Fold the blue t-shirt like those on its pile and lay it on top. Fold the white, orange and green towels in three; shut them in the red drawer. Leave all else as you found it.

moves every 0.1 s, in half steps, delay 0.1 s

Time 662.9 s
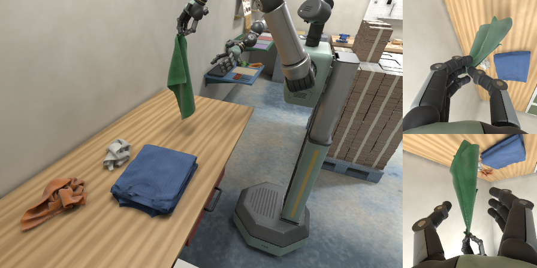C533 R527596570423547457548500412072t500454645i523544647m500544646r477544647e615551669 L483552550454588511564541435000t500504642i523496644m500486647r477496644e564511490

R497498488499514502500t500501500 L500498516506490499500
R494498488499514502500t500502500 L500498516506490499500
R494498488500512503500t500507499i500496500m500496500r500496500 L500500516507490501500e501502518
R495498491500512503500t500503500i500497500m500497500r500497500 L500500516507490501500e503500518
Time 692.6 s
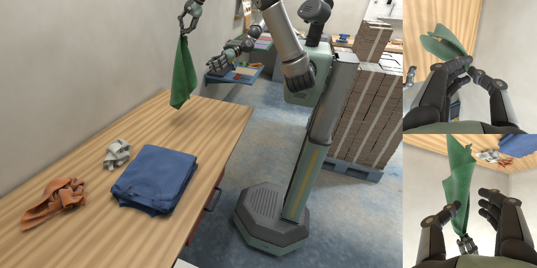C533 R518598573413540473530500404033t500474645i523525647m500524647r477525647e610539658 L480552573452587516421450536000t500504642i523496644m500486647r477496644e566511509

L503498500462572513500
L504498498462572513500e498504506
L504498498462570513500
L502498497463566511500e497504507
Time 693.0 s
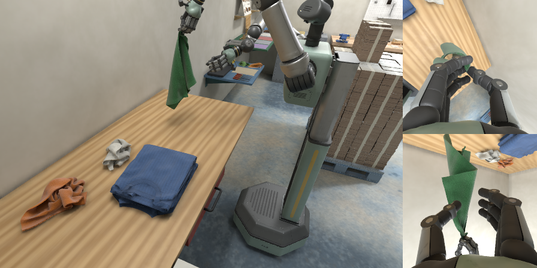C533 R517598573413540473530500404033t500474645i523525647m500524647r477525647e610539658 L480552573452587516454460579000t500504642i523496644m500486647r477496644e566511509

L504498498466564511500e492504507
L503500500467562509500
L501500498468558511500e498504506
L504496498470556512500
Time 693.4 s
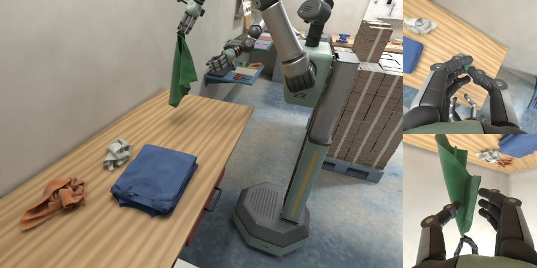C533 R518598573413540473530500404033t500474645i523525647m500524647r477525647e610539658 L480553573453587515508487599000t500504642i523496644m500486647r477496644e566511509

L504498498473552509500e496502505
L504498498474548507500e491506508
L502498497475544508500
L501498498479540507500
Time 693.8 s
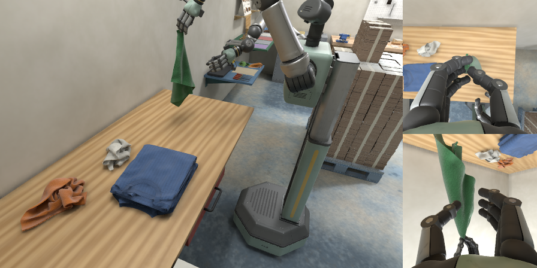C533 R518598573413540473530500404033t500474645i523525647m500524647r477525647e610539658 L480552573452587515547510588000t500504642i523496644m500486647r477496644e566511509

L504498498482534506500
L504498498483530505500
L502498497486524504500
L502498497489518504500
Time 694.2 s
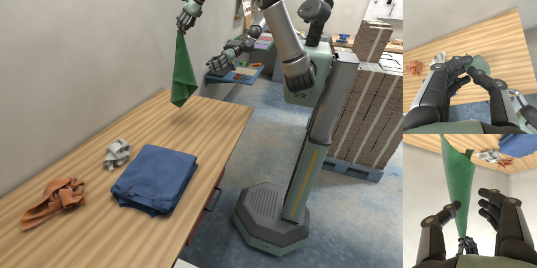C533 R518598573413540473530500404033t500474645i523525647m500524647r477525647e609539658 L480552573453587515567525570000t500504642i523496644m500486647r477496644e568510509

L502500497493514502500
L503498500496510502500
hold
hold
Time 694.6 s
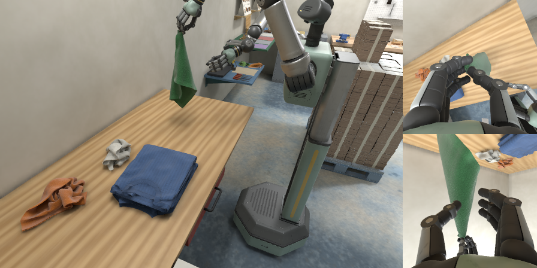C533 R518598573413540473530500404033t500474645i523525647m500524647r477525647e610539658 L480552573452587515574530560000t500504642i523496644m500486647r477496644e568510509

hold
hold
hold
L504498495
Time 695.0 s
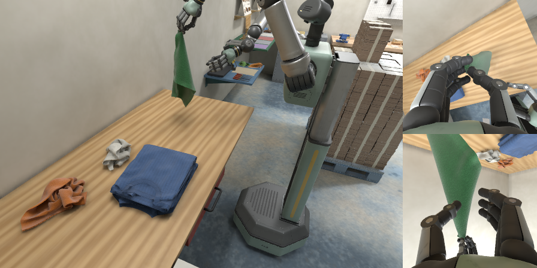C533 R518598573413540473530500404033t500474645i523525647m500524647r477525647e609539658 L480552574452586515574530560000t500504642i523496644m500486647r477496644e568510509

hold
hold
hold
hold
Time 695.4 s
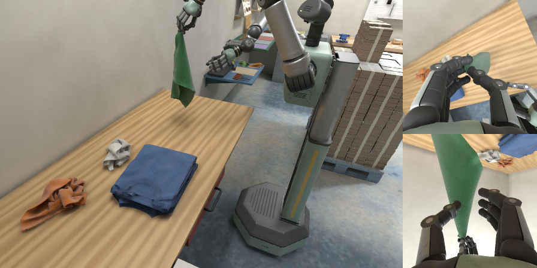C533 R518598573413540473530500404033t500474645i523525647m500524647r477525647e610539658 L480552573452586515574530560000t500504642i523496644m500486647r477496644e569510509

hold
hold
hold
hold
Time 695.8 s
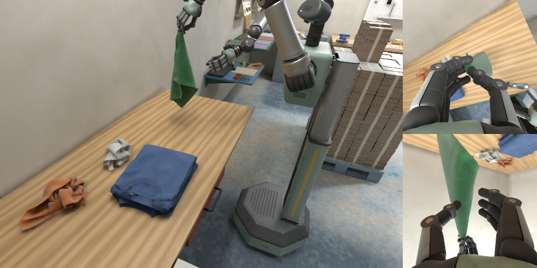C533 R518598573413540473530500404033t500474645i523525647m500524647r477525647e610539658 L480552573452586515574530560000t500504642i523496644m500486647r477496644e569510509

hold
hold
hold
hold
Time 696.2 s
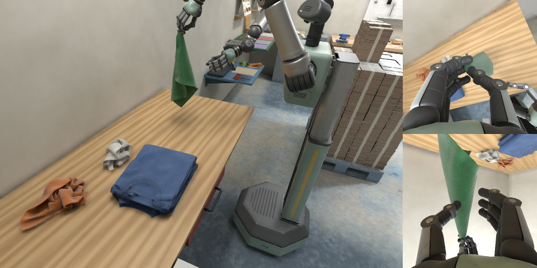C533 R518598573413540473530500404033t500474645i523525647m500524647r477525647e610539658 L480552573452586515574530560000t500504642i523496644m500486647r477496644e569510509

hold
hold
hold
hold
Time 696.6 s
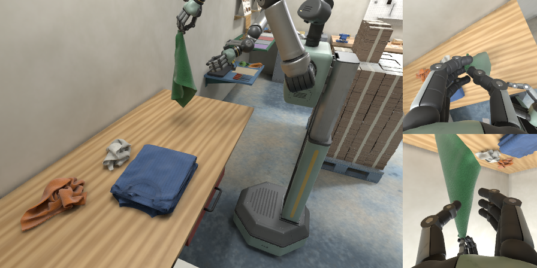C533 R518598573413540473530500404033t500474645i523525647m500524647r477525647e610539658 L480552573452586515574530560000t500504642i523496644m500486647r477496644e569510509

hold
hold
hold
hold
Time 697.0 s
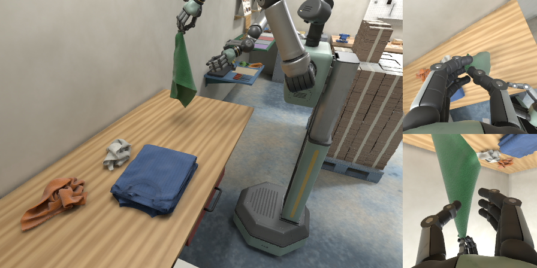C533 R518598573413540473530500404033t500474645i523525647m500524647r477525647e610539658 L480552573452586515574530560000t500504642i523496644m500486647r477496644e569510509

hold
hold
hold
hold
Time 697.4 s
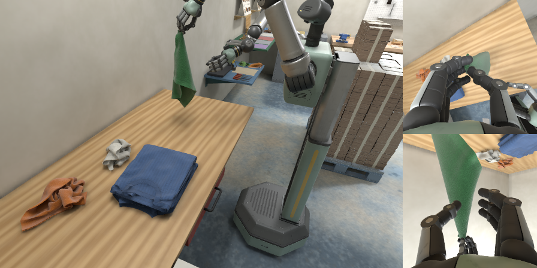C533 R518598573413540473530500404033t500474645i523525647m500524647r477525647e610539658 L480552573452586515574530560000t500504642i523496644m500486647r477496644e569510509

hold
hold
hold
hold
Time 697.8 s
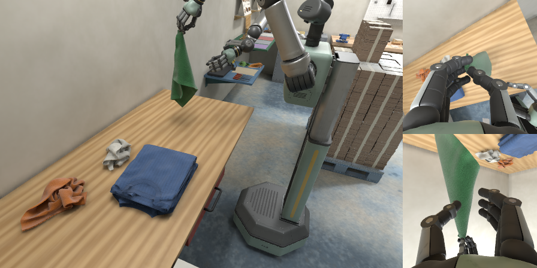C533 R518598573413540473530500404033t500474645i523525647m500524647r477525647e610539658 L480552573452586515574530560000t500504642i523496644m500486647r477496644e569510509

hold
hold
hold
hold
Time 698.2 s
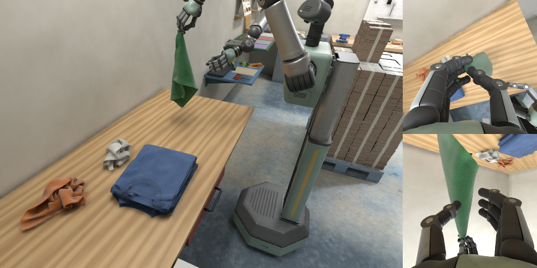C533 R518598573413540473530500404033t500474645i523525647m500524647r477525647e610539658 L480552573452586515574530560000t500504642i523496644m500486647r477496644e569510509

hold
hold
hold
hold
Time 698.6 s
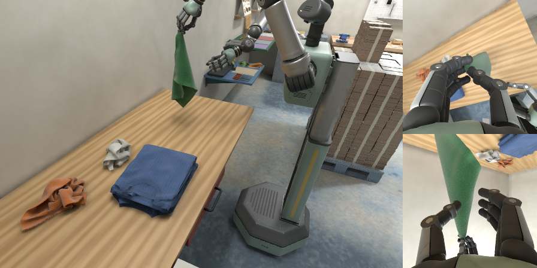C533 R518598573413540473530500404033t500474645i523525647m500524647r477525647e610539658 L480552573452586515574530560000t500504642i523496644m500486647r477496644e569510509

hold
hold
hold
hold
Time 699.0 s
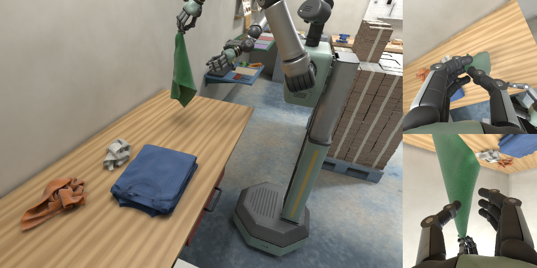C533 R518598573413540473530500404033t500474645i523525647m500524647r477525647e610539658 L480552573452586515574530560000t500504642i523496644m500486647r477496644e569510509

hold
hold
hold
hold
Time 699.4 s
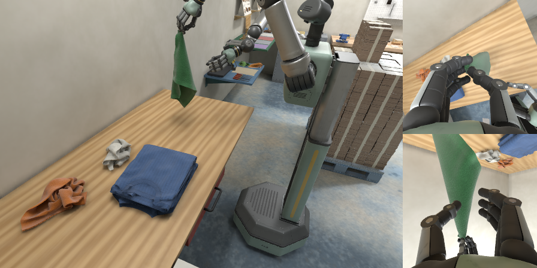C533 R518598573413540473530500404033t500474645i523525647m500524647r477525647e610539658 L480552573452586515574530560000t500504642i523496644m500486647r477496644e569510509

hold
hold
hold
hold
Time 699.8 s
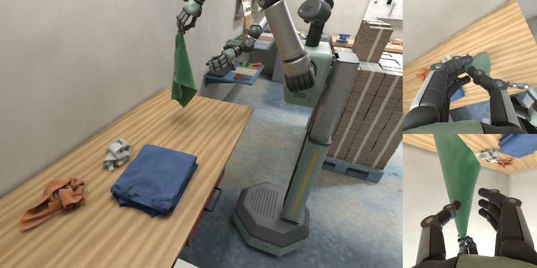C533 R518598573413540473530500404033t500474645i523525647m500524647r477525647e610539658 L480552573452586515574530560000t500504642i523496644m500486647r477496644e569510509

hold
hold
hold
hold
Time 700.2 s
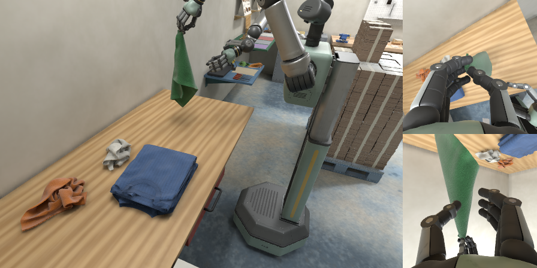C533 R518598573413540473530500404033t500474645i523525647m500524647r477525647e610539658 L480552573452586515574530560000t500504642i523496644m500486647r477496644e569510509

hold
hold
hold
hold
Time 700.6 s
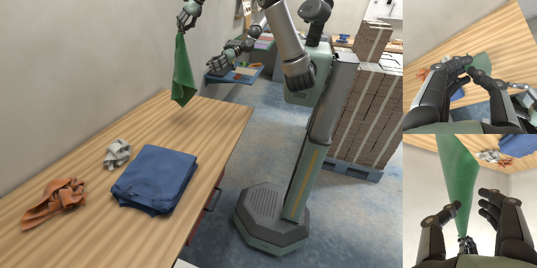C533 R518598573413540473530500404033t500474645i523525647m500524647r477525647e610539658 L480552573452586515574530560000t500504642i523496644m500486647r477496644e569510509

hold
hold
hold
hold
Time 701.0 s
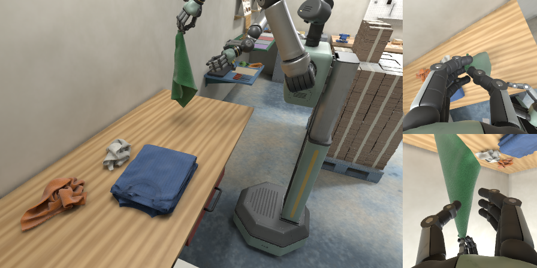C533 R518598573413540473530500404033t500474645i523525647m500524647r477525647e610539658 L480552573452586515574530560000t500504642i523496644m500486647r477496644e569510509

hold
hold
hold
hold
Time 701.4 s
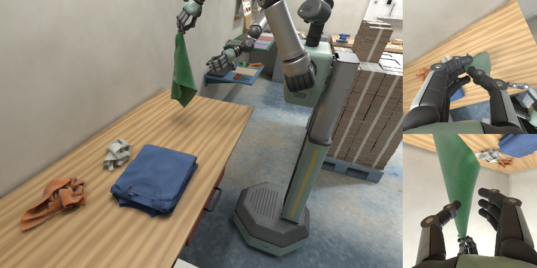C533 R518598573413540473530500404033t500474645i523525647m500524647r477525647e610539658 L480552573452586515574530560000t500504642i523496644m500486647r477496644e569510509

hold
hold
hold
hold
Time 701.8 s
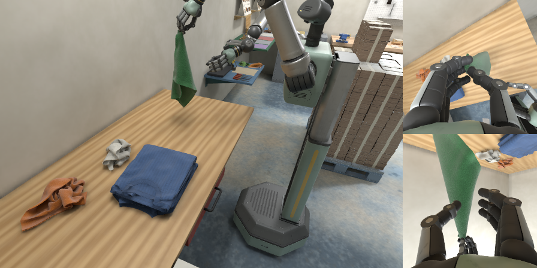C533 R518598573413540473530500404033t500474645i523525647m500524647r477525647e610539658 L480552573452586515574530560000t500504642i523496644m500486647r477496644e569510509

hold
hold
hold
hold
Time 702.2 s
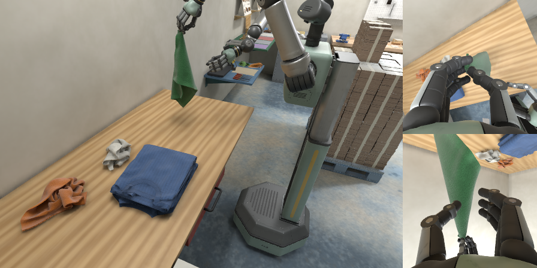C533 R518598573413540473530500404033t500474645i523525647m500524647r477525647e610539658 L480552573452586515574530560000t500504642i523496644m500486647r477496644e569510509

hold
hold
hold
hold
L504500498504494498500
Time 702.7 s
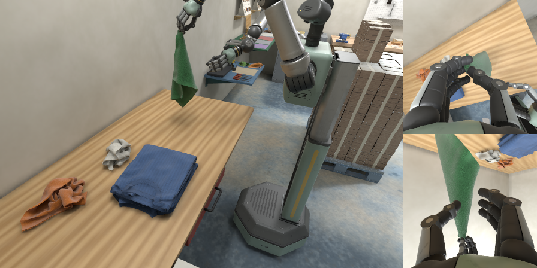C533 R518598573413540473530500404033t500474645i523525647m500524647r477525647e610539658 L480552573452586515574530560000t500504642i523496644m500486647r477496644e569510509

L504500498508486496500
L503500500511480496500
L503500500512476497500
L502498497515472497500
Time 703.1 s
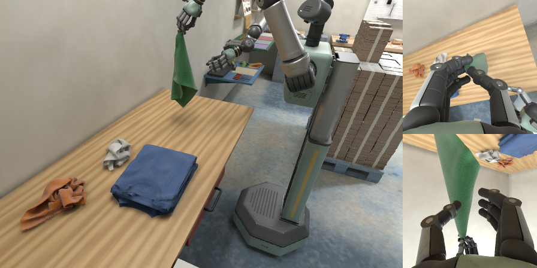C533 R518598573413540473530500404033t500474645i523525647m500524647r477525647e610539658 L480553573453587515567524570000t500504642i523496644m500486647r477496644e568510509

L504498498517470495500
L504498498518466494500
L501498498521464493500
L501498498521462493500
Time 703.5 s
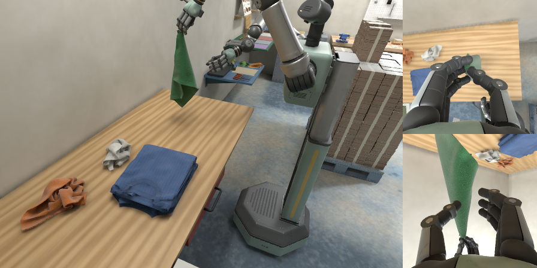C533 R518598573413540473530500404033t500474645i523525647m500524647r477525647e610539658 L480553573453587515549511587000t500504642i523496644m500486647r477496644e566511509

L502498497523458493500
L506498499523456493500
L504498498523454493500
L503498500525454492500
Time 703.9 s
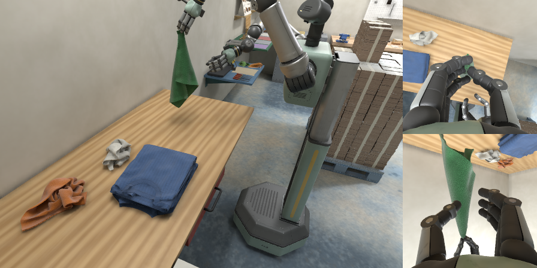C533 R518598573413540473530500404033t500474645i523525647m500524647r477525647e610539658 L480553573453587515518493598000t500504642i523496644m500486647r477496644e564513508

L501498498526452493500e492508507
L502500497526450493500
L504498498527450491500e498504506
L504498498527450491500
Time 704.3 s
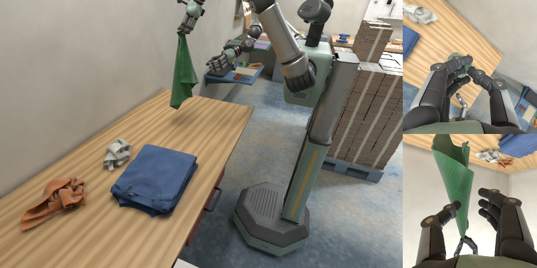C533 R518598573413540473530500404033t500474645i523525647m500524647r477525647e610539658 L480553573453587515481473594000t500504642i523496644m500486647r477496644e562514509

L504498498526450493500e498504506
L502498497527450491500e502500504
L502498497527452491500
L504498498526454493500
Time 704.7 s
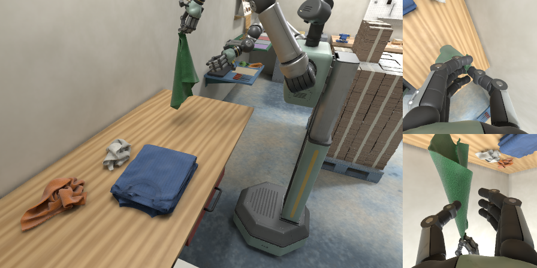C533 R518598573413540473530500404033t500474645i523525647m500524647r477525647e610539658 L480553573453587515446458573000t500504642i523496644m500486647r477496644e562514509

L504500498525454492500e498504509
L501500498525454492500
L503498500523456493500e501502508
L504498498521460493500
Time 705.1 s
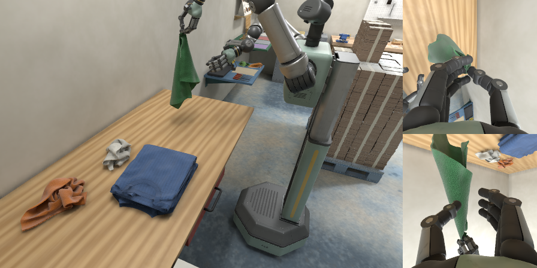C533 R518598573413540473530500404033t500474645i523525647m500524647r477525647e610539658 L480553573453587516423451541000t500504642i523496644m500486647r477496644e562514509

L504498498521462493500
L504498498519464495500e499502504
L501498496517468495500e505498504
L502498497517472495500
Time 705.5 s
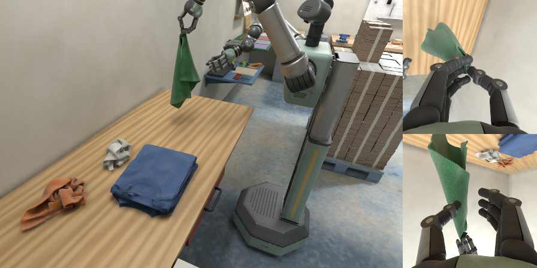C533 R518598573413540473530500404033t500474645i523525647m500524647r477525647e610539658 L480553573452587515414451510000t500504642i523496644m500486647r477496644e562514509

L504498498514476496500
L504500498511480496500
L503500500510484497500
L501498498506490499500
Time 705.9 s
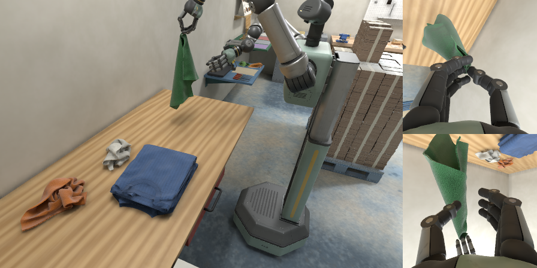C533 R518598573413540473530500404033t500474645i523525647m500524647r477525647e610539658 L480553573453587515412454490000t500504642i523496644m500486647r477496644e562514509

hold
hold
hold
L504498498
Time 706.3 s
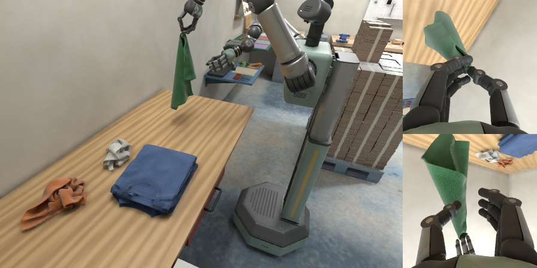C533 R518598573413540473530500404033t500474645i523525647m500524647r477525647e609539658 L480553573452587515412454487000t500504642i523496644m500486647r477496644e561514509

hold
hold
hold
hold
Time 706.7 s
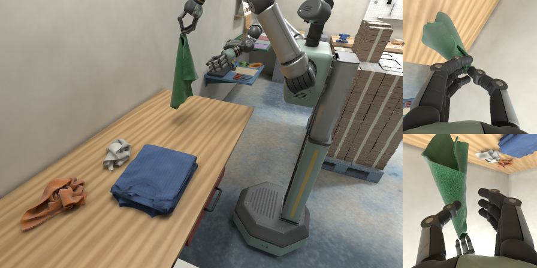C533 R518598573413540473530500404033t500474645i523525647m500524647r477525647e610539658 L480553573452587515412454487000t500504642i523496644m500486647r477496644e561514509

hold
hold
hold
hold
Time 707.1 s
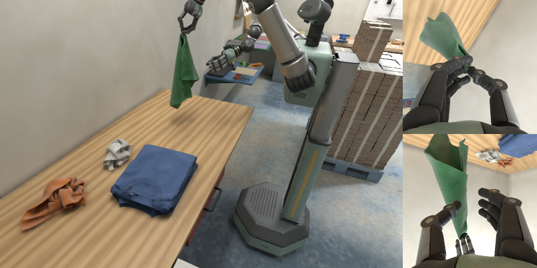C533 R518598573413540473530500404033t500474645i523525647m500524647r477525647e610539658 L480553573452587515412454487000t500504642i523496644m500486647r477496644e561514509

hold
hold
hold
hold
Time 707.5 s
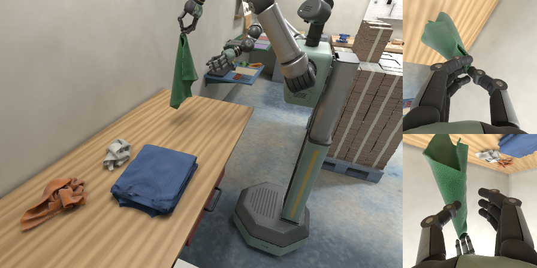C533 R518598573413540473530500404033t500474645i523525647m500524647r477525647e610539658 L480553573452587515412454487000t500504642i523496644m500486647r477496644e561514509

hold
hold
hold
hold
